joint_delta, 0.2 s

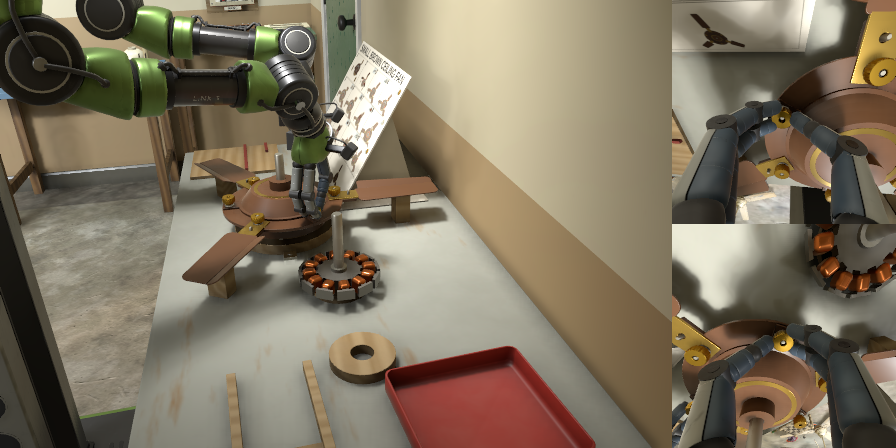R joints -18 1 81 25 -52 136, 474 -63 85, -4 -5 -100, -62 -78 6, 14, tips 0 -19 144, 12 11 147, -12 12 146. L joints -8 8 73 36 -83 84, 488 108 86, 0 7 -100, -15 -99 -7, 10, tips 0 15 143, 12 -11 145, -12 -14 145. Torso joints 833. Base. Camera 313 -995 526, 19 87 -45, 97 -23 -4

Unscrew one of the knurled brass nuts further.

R530544449622306126486t500531483i500473485m500474486 L486442571459718840490t500475486i500522490m500524489 B500500500
